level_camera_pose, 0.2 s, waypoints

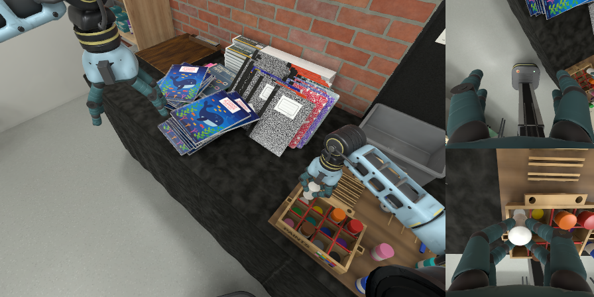R 288 600 328, 0 100 0, 75 0 -66, 14, tips 19 -14 130, 19 16 131, -19 14 130, -19 -13 130. L -192 291 342, 0 100 0, 98 0 21, 112, tips 19 66 131, 19 -66 131, -19 -66 131, -19 66 131. Base. Camera 718, 0 78 63, 100 0 0
R572650332500600500575500434014t500500500i500500500m500500500r500500500 L452573335500600500598500521112t500500500i500500500m500500500r500500500 B500500500

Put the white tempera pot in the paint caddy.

R572654332500600500575500434000t499510496i501484493m501486494r501514494 L452573336500600500598500521112
